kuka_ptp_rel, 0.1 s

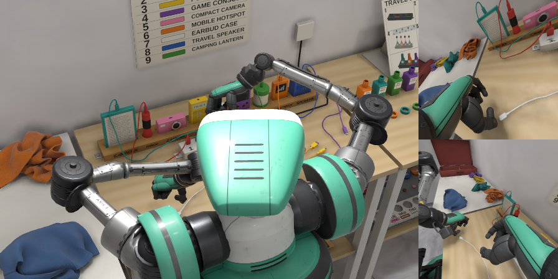R joints 106 57 -85 95 130 -68 -3, 490 -118 229, -44 35 -83, 65 76 -3, 11, tips 15 28 124, 15 66 125, 7 43 74, -10 40 66, -21 39 60. L joints 106 29 -105 126 60 -103 133, 418 66 65, 1 0 -100, -80 -60 0, 16, tips 17 -25 106, 17 -67 108, 7 -43 74, -10 -40 66, -22 -39 59. Torso joints 199. Base. Camera -658 431 1324, 67 -31 -67, -41 -91 1

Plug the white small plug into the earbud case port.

R: PTP_REL {A1 -0.36, A2 -0.96, A3 0.18, A4 -1.06, A5 1.00, A6 -1.03, A7 -1.13}
R: GRIP(11.6)
L: PTP_REL {A1 -0.41, A2 -1.23, A3 -0.61, A4 -0.09, A5 0.74, A6 -0.54, A7 2.17}
L: GRIP(15.0)
